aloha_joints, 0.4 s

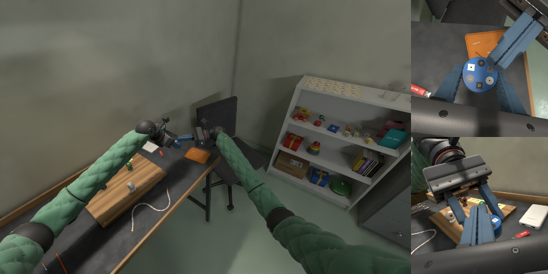R joints 33 13 -22 78 -72 73 -76, 860 7 180, -3 100 0, 100 3 1, 1. L joints 43 28 -46 97 -123 68 -12, 861 34 148, 35 -54 -77, -84 -54 0, 49. Torso joints 794. Camera 151 -13 745, 77 -13 -62, -16 -99 0
[0.752, 0.493, -0.801, 1.700, -2.142, 1.191, -0.202, 0.45, 0.572, 0.222, -0.388, 1.363, -1.250, 1.278, -1.321, 0.00, 0.794]

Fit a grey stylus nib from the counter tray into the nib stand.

[0.752, 0.493, -0.801, 1.700, -2.142, 1.191, -0.202, 0.36, 0.567, 0.224, -0.387, 1.360, -1.247, 1.282, -1.329, 0.03, 0.794]
